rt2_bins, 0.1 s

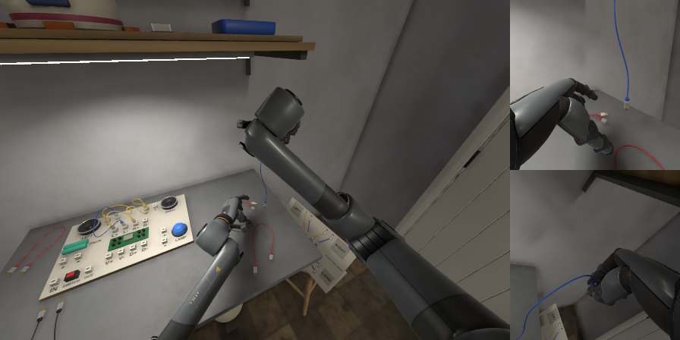R 629 -89 1230, 35 -16 -92, 89 -26 38, 0, tips 18 39 123, 24 54 126, 6 48 123, -14 42 56. L 590 34 945, 44 -50 -74, -90 -22 -38, 60, tips 17 7 124, 28 -96 126, 6 -44 75, -13 -40 66. Base. Head 0 36. Camera 137 0 1472, 81 0 -59, 0 -100 0

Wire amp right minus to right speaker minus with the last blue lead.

0 128 128 128 128 128 128 255 128 128 128 128 128 128 128 128 128 128 128 128 133 124 130 133 145 136 136 128 126 128 128 131 128 128 128 128 128 128 128 128 128 128 128 128
